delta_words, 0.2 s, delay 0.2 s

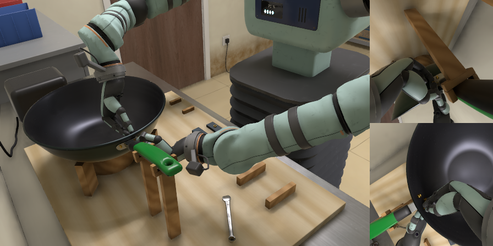R -142 380 547, 58 47 -67, -49 85 17, 0, tips 10 37 104, 19 39 104, 3 43 106. L -130 393 532, -87 -44 24, 37 -88 -29, 0, tips 15 -30 91, 16 -47 92, 6 -36 62. Base. Camera 1397, -4 56 83, 100 7 0

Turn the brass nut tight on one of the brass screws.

R right 0t502505499i500498500m501497499 L away 1 tipnear 11 ccw 4 tipleft 12 open 1t501494496i501506496m500500498 B500500500
